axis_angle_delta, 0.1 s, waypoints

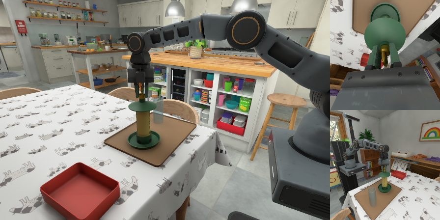R 664 57 229, 0 0 -100, -86 -51 0, 24. Camera 290 600 444, 41 -82 -40, -89 -45 1

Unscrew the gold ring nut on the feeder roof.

position: 0.0 0.0 0.1; rotation: 0.00 0.00 1.00 39.9; gripper: 1.5
